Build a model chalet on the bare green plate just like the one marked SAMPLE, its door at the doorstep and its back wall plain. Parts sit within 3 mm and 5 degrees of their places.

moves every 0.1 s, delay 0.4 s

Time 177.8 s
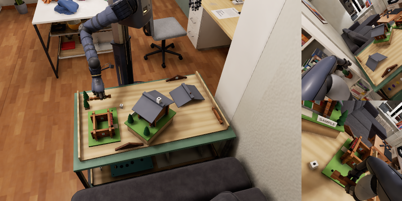C548 R424755485498600502521502402007t515534624i523555626m505556625r490542557l478542551e392693581 L577673625502596474493526596096t515512623i521394624m504394625r487393622l472396602e560676726

R502505486
R501503494
R500500499
hold
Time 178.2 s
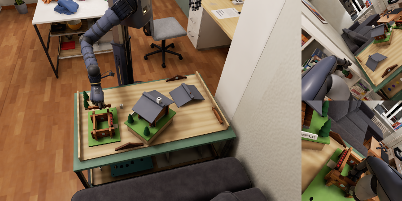C548 R427752463499600498519498402007t515534624i523555626m505556625r490542556l478542551e396701563 L577673625502596474493526596096t515512623i521394624m504394625r487393622l472396602e560676726

hold
hold
R501503500499499498500t501517494m500492497r500501500
R501505500498499495500
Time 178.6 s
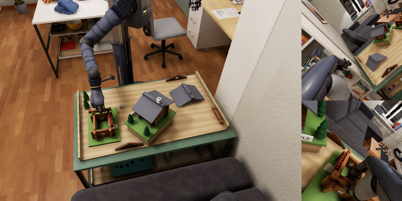C548 R428753459499600497519498402007t515534624i523555626m505556625r490542556l478542551e397702559 L576673625502597474493526596096t515512623i521394624m504394625r487393622l472396602e560676726

R500506500498499496500
R499507500
R500508500t501516494
R500508500
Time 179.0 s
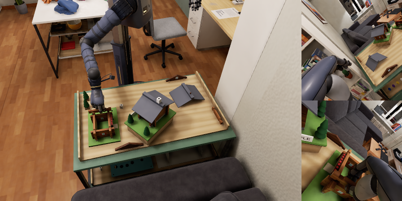C548 R428753459499600497520497402007t515534624i523555626m505556625r490542556l478542551e397702559 L577673625502597474493526596096t515512623i521394624m504394625r487393622l472396602e560676726

R500507500t501515495m500493496
R500505500
R500503500
Rt501517495m500493497
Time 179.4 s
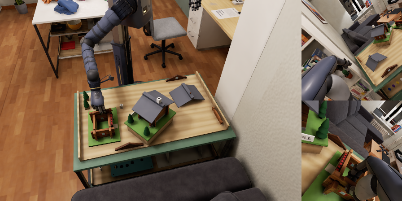C548 R428756459503600495520494402007t515534624i523555626m506556626r490543556l478542551e398703560 L577673625502596474493526596096t515512623i521394624m504394625r487393622l472396602e560676726

hold
hold
R500499501t501509497i499495498m499496498
R499499502t500500499i500499500m499500500
